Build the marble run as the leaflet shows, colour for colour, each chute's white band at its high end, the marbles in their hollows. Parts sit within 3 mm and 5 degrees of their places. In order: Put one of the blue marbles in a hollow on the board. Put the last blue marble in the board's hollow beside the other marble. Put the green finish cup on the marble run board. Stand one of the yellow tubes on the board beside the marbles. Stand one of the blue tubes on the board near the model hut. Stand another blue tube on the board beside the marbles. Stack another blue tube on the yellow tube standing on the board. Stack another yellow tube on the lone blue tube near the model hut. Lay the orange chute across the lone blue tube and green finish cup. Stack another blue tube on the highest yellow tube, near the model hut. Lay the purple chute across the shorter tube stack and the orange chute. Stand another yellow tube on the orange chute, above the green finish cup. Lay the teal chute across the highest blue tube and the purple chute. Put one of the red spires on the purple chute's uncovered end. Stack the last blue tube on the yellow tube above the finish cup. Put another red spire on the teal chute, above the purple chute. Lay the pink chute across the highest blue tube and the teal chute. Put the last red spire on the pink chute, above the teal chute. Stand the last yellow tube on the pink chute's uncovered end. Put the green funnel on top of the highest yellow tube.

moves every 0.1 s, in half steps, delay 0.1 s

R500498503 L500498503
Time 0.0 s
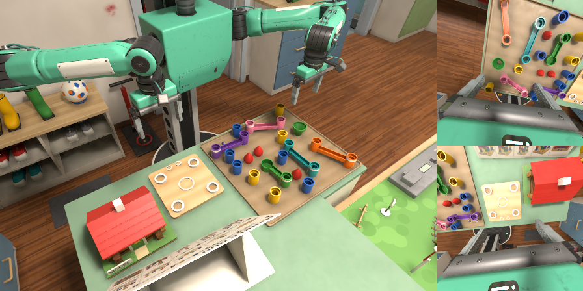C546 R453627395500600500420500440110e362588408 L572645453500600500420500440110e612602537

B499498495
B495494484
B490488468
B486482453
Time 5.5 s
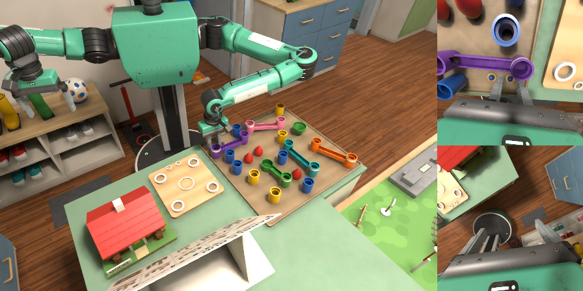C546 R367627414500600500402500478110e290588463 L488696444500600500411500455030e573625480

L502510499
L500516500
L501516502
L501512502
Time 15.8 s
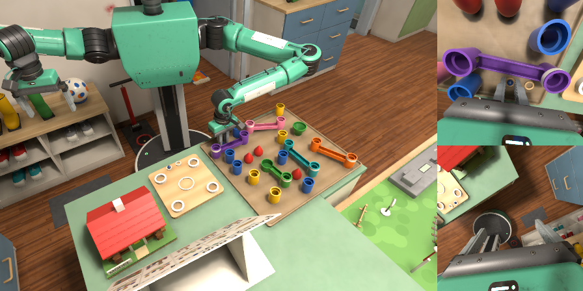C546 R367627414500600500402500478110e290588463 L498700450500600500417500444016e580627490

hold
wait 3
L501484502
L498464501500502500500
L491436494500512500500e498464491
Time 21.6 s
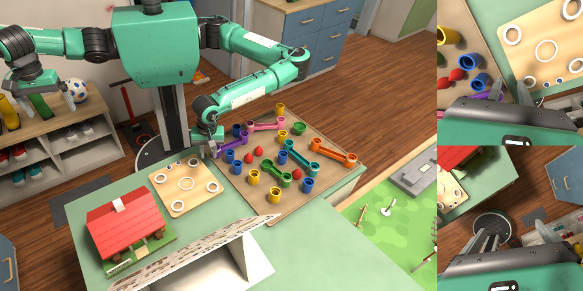C546 R367627414500600500402500478110e290587463 L489683416500600500400500494038e565618470

L606490485499468498505
L606492485499470498500
L606490485500470500500
L606492485500468500500e533496543
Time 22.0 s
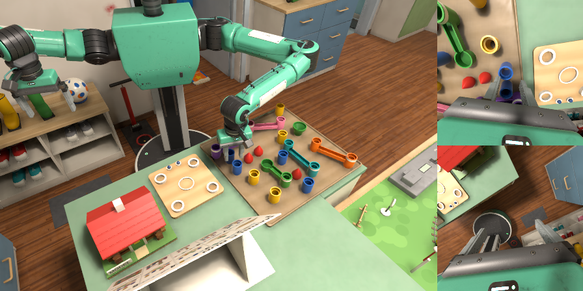C546 R367627414500600500402500478110e290588463 L512681412500600500404500471043e574618482

L606490485499468498500
L605492486499470498500
L603498487500472500500
L593498487500480500500
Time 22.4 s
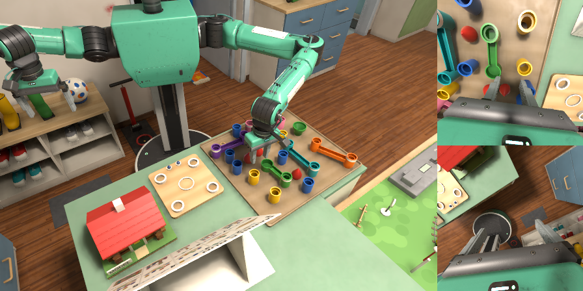C546 R367628414500600500402500478110e290587463 L534680408500600500413500451043e580618490

L580504490500488500500
L552510493499494498500
Re504498499 L528512497e500498500
Re504508495 L510506500
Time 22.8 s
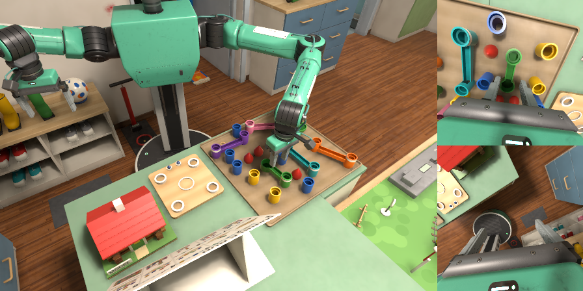C546 R367627414500600500402500478110e290587463 L547682406500600500416500446043e581618493

hold
L501498502
hold
hold
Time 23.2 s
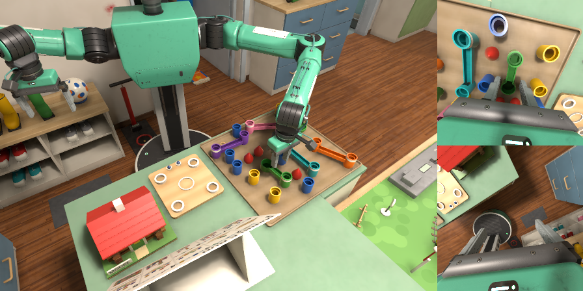C546 R367627414500600500402500478110e290588463 L547682406500600500416500446043e581618493

hold
L498498501
L496500501
hold
hold
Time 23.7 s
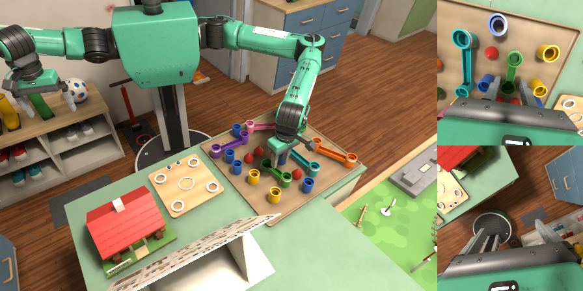C546 R367627414500600500402500478110e290588463 L547682406500600500416500446043e581618493

hold
L500520500
L499546498
L497568500
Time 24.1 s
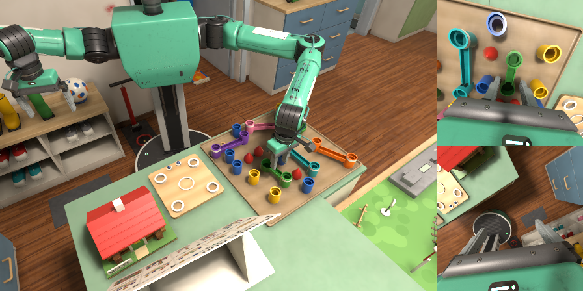C546 R367627414500600500402500478110e290588463 L546687406500600500416500446043e581620492

L498574501
L500554503
L498524501500500500469
L498506501
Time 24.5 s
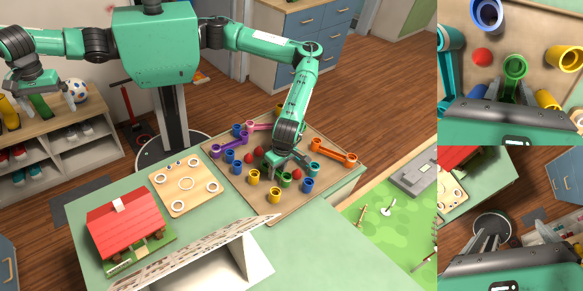C546 R367627414500600500402500478110e290588463 L546698406500600500416500446035e580625491

L500502500
L501502502
hold
hold
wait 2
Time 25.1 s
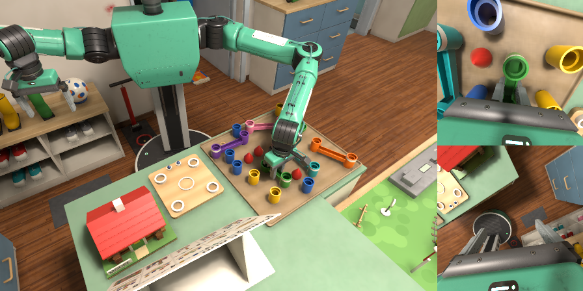C546 R367627414500600500402500478110e290588463 L546699405500600500416500446023e580625491

L501480502
L498456501500498500500e501480502
L490420500500490500500e500462497
L474400499500482500500
L450404493500474500500
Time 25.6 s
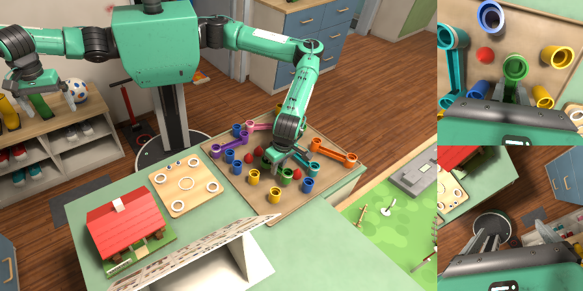C546 R367627414500600500402500478110e290588463 L546690405500600500418500443023e580621491

L424422489500468500500
L405456487500466500500
L392482484500466500500e459490439
L390502483500466500500e452494436
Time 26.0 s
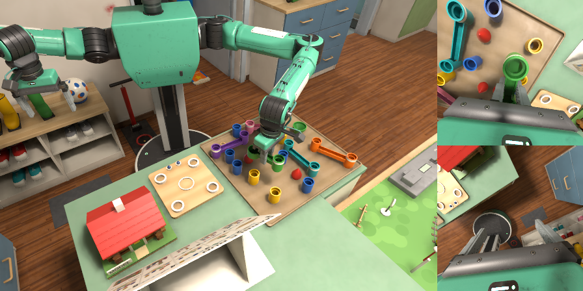C546 R367627414500600500402500478110e290588463 L531674403500600500432500427023e577615485

L387510483500466500500e450500437
L388518484500466500500e445508437
L390514483498464501500e439502436
L391520485498464501500
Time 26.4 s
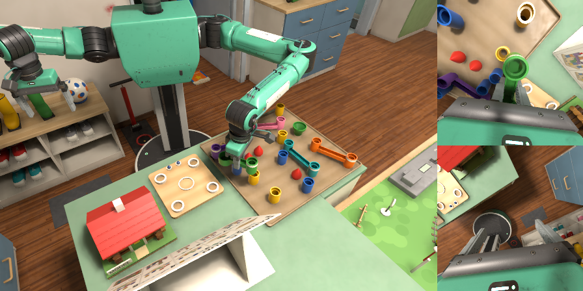C546 R367627414500600500402500478110e290587463 L507676399501600501453501412023e566614471

L390516483498466501500
L399524486500474500500
L416524488500484500500
L445522494498492501500
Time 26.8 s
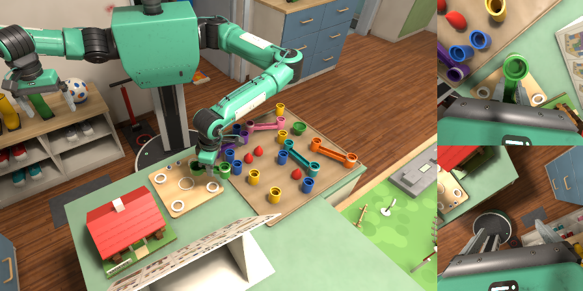C546 R367627414500600500402500478110e290588463 L484681396500600501475501403023e552617459

L470518497e476506485
L488510501
hold
hold
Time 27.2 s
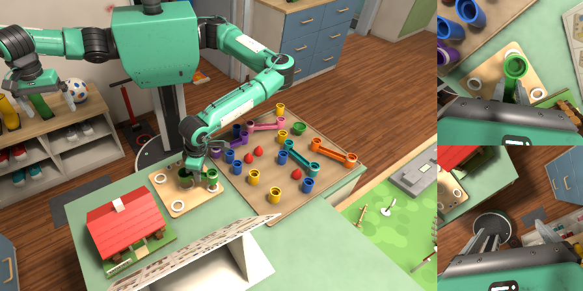C546 R367627414500600500402500478110e290588463 L476685394500600500479500402023e546619455

hold
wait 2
L504498502
hold
hold
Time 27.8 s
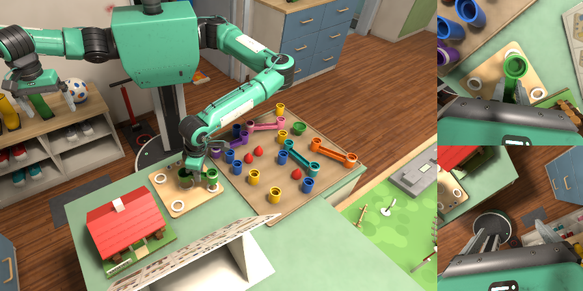C546 R367627414500600500402500478110e290588463 L476685394500600500478500402023e546619455

hold
L501508504
L501518504500498500500
L501524504
L500524503
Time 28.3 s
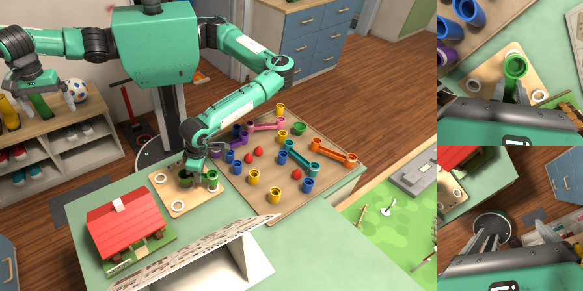C546 R367627414500600500402500478110e290588463 L476688395500600500479500402023e546621455

L501516502
L502506503
hold
hold
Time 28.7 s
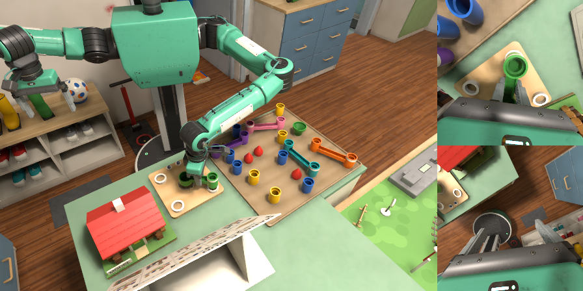C546 R367627414500600500402500478110e290588463 L476691395500600500479500402023e546622455

L501498502
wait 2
L500502500
L500506500
L500512503500502500500
L500516503
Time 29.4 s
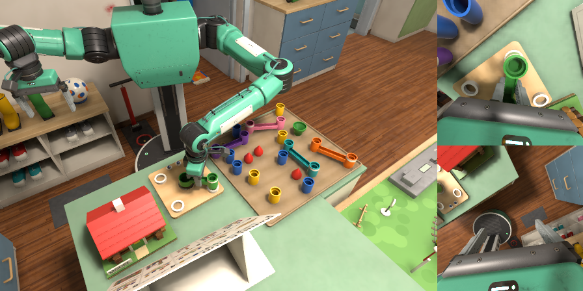C546 R367627414500600500402500478110e290588463 L476693395500600500479500402023e546623455

L501514502
L501508502
L501504502
hold
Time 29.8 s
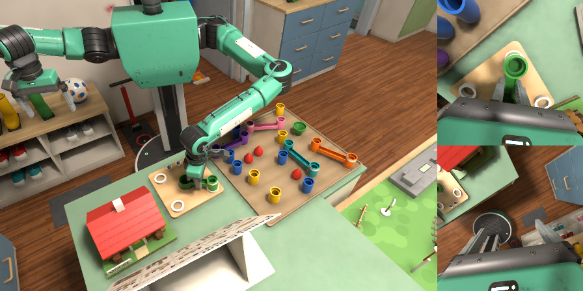C546 R367627414500600500402500478110e290588463 L476695395501600500478500402023e545624455

hold
L501502502501500502519
hold
hold
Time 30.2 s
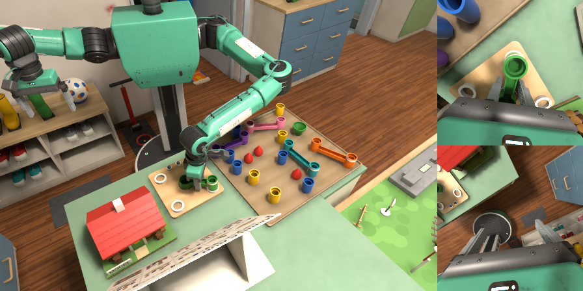C546 R367628414500600500402500478110e290588463 L476695394501600501478501402042e545625455

hold
hold
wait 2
L500478503
L504454505
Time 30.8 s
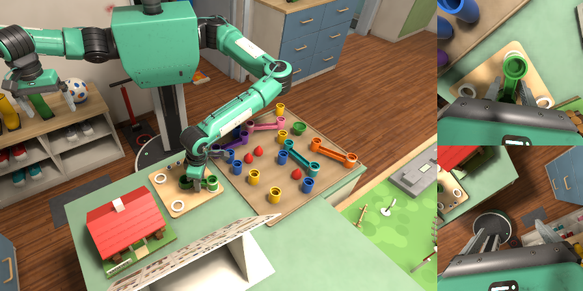C546 R367627414500600500402500478110e290588463 L476695395500600501478501402042e545624455

L519432516498502501500e521464512
L539426528500506500500e540460527
L564438545500510500500e561468544
L582460559500514500500e576482561
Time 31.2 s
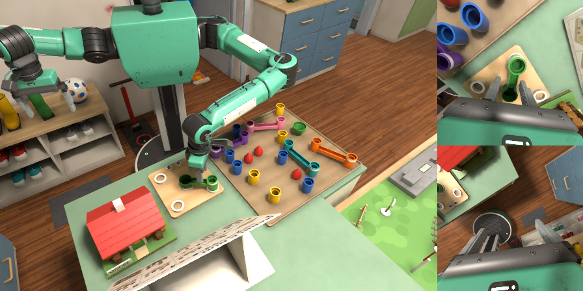C546 R367627414500600500402500478110e290587463 L481681398500600500476500403042e554616461

L591480564500518500500e576490568
L595490566502520499505e574494575
L595496566502518499500e573500580
L593496567501518502505e568502587
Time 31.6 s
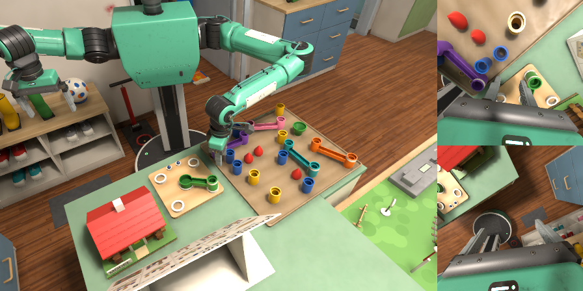C546 R367628414500600500402500478110e290588463 L500677411501600499463500407047e571615477

L593498567501518502500e562500589
L595502566502520499504
L595496566502520499500
L593500567502518499500
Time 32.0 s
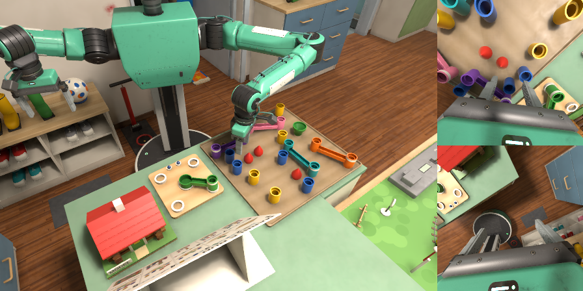C546 R367627414500600500402500478110e290588463 L520677425500600500450500413056e584616498

L593498567500518500500
L592498566500518500500e534500605
L592498566500518500500
L591500564502516499500
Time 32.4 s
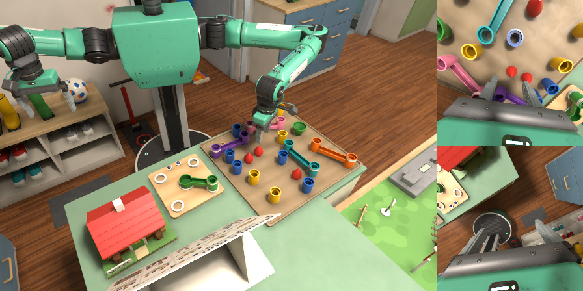C546 R367627414500600500402500478110e290588463 L540677439500600499439499421056e591616521

L583506560502512499500
L571510551500508500500
L551514537
L528514521
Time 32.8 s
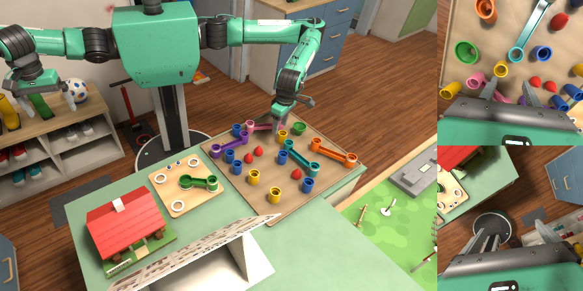C546 R367627414500600500402500478110e290588463 L557679450500600499433499426056e593619538

L512508509502500499500
L502502503
hold
hold
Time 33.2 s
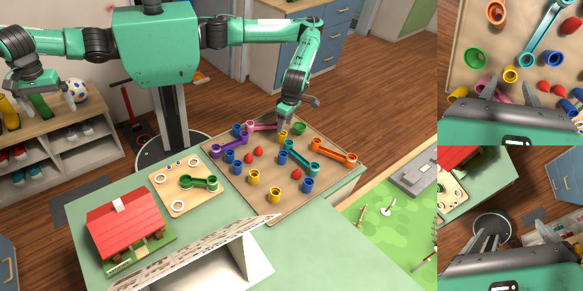C546 R367627414500600500402500478110e290588463 L559681452500600500433500426056e593619539

hold
L498498501
L497498500
L494498499
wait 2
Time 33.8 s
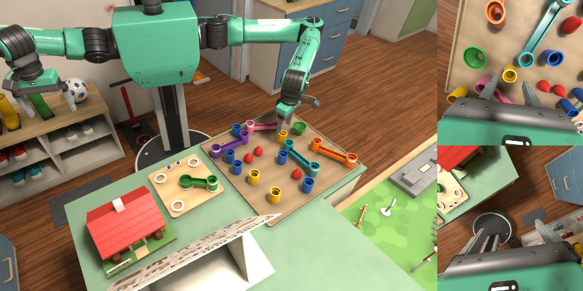C546 R367627414500600500402500478110e290588463 L559681452500600500433500426056e593619538

hold
L501522502
L504546502
L504568502
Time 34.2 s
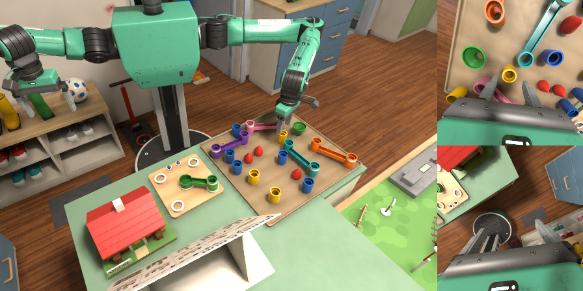C546 R367627414500600500402500478110e290588463 L559684452500600500433500426056e593620538

L501574502
L500554503
L500524503500500500471e500500490
L500506500e501494494
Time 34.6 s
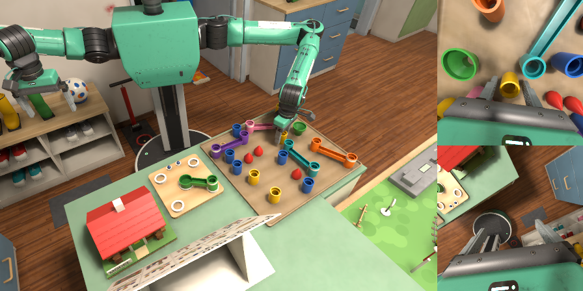C546 R367627414500600500402500478110e290588463 L559696452500600500433500426056e593622537

L500502500
hold
hold
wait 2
L498482501
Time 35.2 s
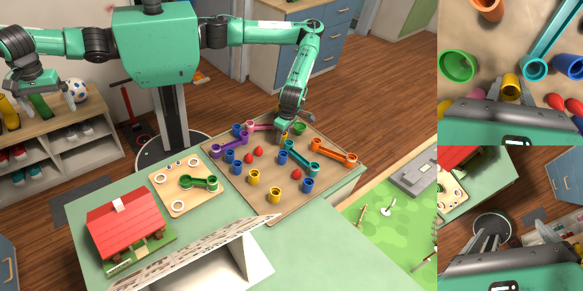C546 R367627414500600500402500478110e290588463 L559697451500600500433500426037e593621536

L497460500
L490424497500502500500
L477398492500506500500
L452398483500514500500
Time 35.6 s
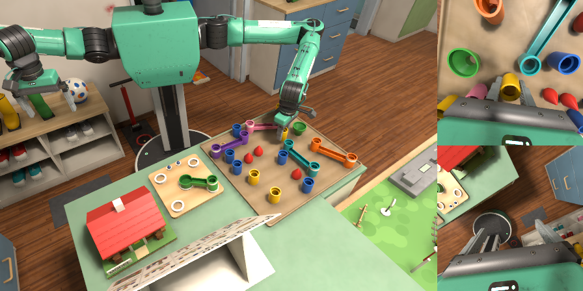C546 R367627414500600500402500478110e290588463 L558686451500600500432500427037e593619536

L427416473500520500500
L403446461500522500500e489476413
L388474454500524500500e482478393
L382496454500524500500e473484385
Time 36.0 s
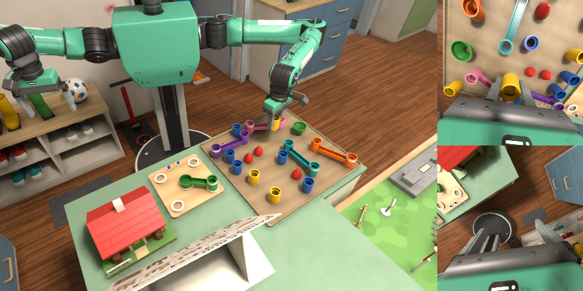C546 R367627414500600500402500478110e290588463 L544672445500600500424500435037e592616526

L379506453500524500500
L382510454500524500500
L381510452498524501500
L382512454500524503500
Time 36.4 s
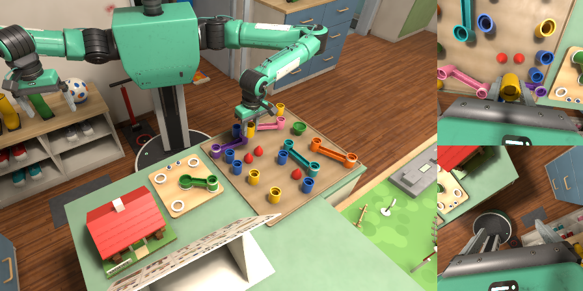C546 R367627414500600500402500478110e290589463 L516673434501600501412501452037e582614495

L382510454498526501500e430500387
L384510452498526501500e426496395
L382510454498524501500
L382510454498524501500
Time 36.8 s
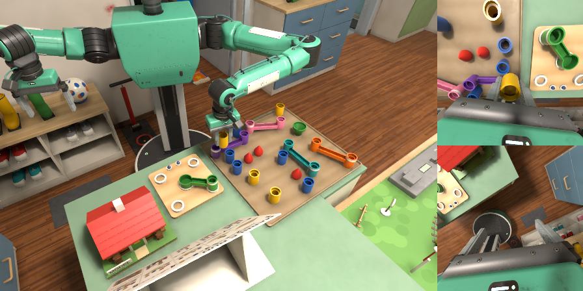C546 R367627414500600500402500478110e290588463 L491675424501600500405501469037e566614472

L383510451498524501500
L384510452498524501500e399508419
L385510454498524501500e395506427
L386512456498522501500e395506437
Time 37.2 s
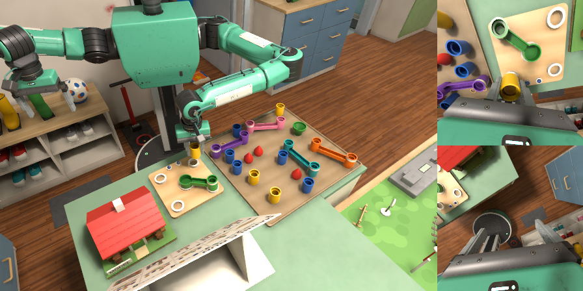C546 R367627414500600500402500478110e290588463 L466678413500600500401500486037e545615455

L392516456498518501500
L408516461498512501500
L427516470498506501500
L456518481
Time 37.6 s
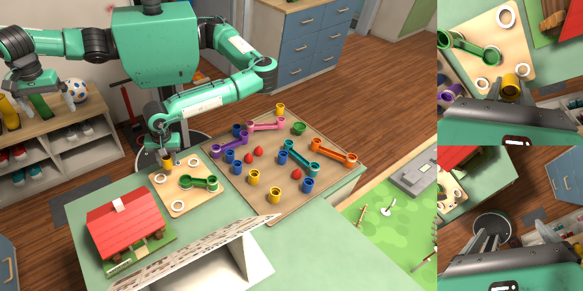C546 R367628414500600500402500478110e290588463 L444681404500600501400500498037e525618445

L480516490
L495508496
L498502501500502500500
L501498502
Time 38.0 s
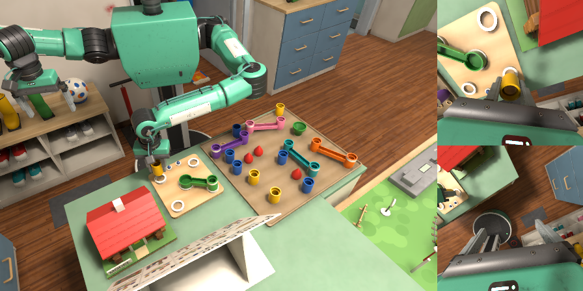C546 R367627414500600500402500478110e290588463 L439684402500600500400500498037e522620444

L502498503500500500500
L504500502
L504508505
L503520508
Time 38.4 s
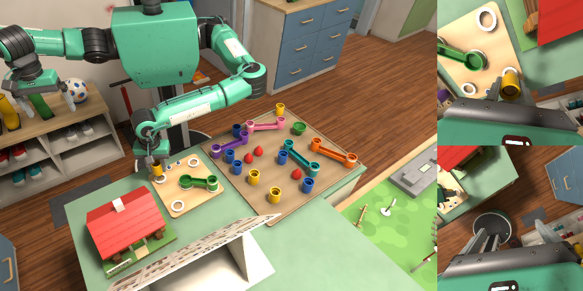C546 R367627414500600500402500478110e290588463 L439685402500600500400500499037e522621444

L502526506
L502524503
L501516502
L501508502e493500498
